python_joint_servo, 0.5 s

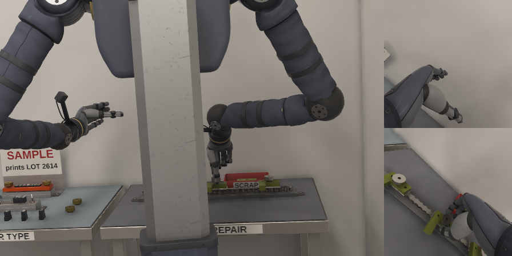R joints 8 32 -53 106 -8 -65 63, 413 -132 62, 0 -1 -100, 100 -1 0, 19, tips 15 23 124, 15 71 126, 7 43 72, -10 41 64, -22 40 57. L joints -16 37 -20 106 16 20 98, 456 158 278, 39 -92 6, -91 -40 -11, 96, tips 15 12 123, 21 -106 124, 4 -106 125, -13 -107 122, -28 -104 102. Torso joints 930. Camera -1419 22 527, 98 -5 -17, -6 -100 -6
right.servo_j([0.131, 0.555, -0.933, 1.847, -0.142, -1.132, 1.103])
right.gripper.move(0.019)
right.move_thumb(0.015, 0.023, 0.124)
right.move_index(0.015, 0.071, 0.126)
right.move_middle(0.007, 0.043, 0.072)
right.move_ring(-0.010, 0.041, 0.064)
right.move_little(-0.022, 0.040, 0.057)
left.servo_j([-0.278, 0.642, -0.345, 1.848, 0.275, 0.348, 1.713])
left.gripper.move(0.096)
left.move_thumb(0.015, 0.012, 0.123)
left.move_index(0.021, -0.106, 0.124)
left.move_middle(0.004, -0.106, 0.125)
left.move_ring(-0.013, -0.107, 0.122)
left.move_little(-0.028, -0.104, 0.102)
torso.move(0.930)

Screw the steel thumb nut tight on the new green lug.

right.servo_j([0.589, 0.826, -1.393, 1.742, 0.700, -0.520, 0.157])
right.move_index(0.015, 0.070, 0.126)
right.move_middle(0.006, 0.044, 0.074)
right.move_ring(-0.010, 0.040, 0.065)
right.move_little(-0.021, 0.039, 0.060)
left.servo_j([-0.279, 0.642, -0.344, 1.849, 0.276, 0.348, 1.713])
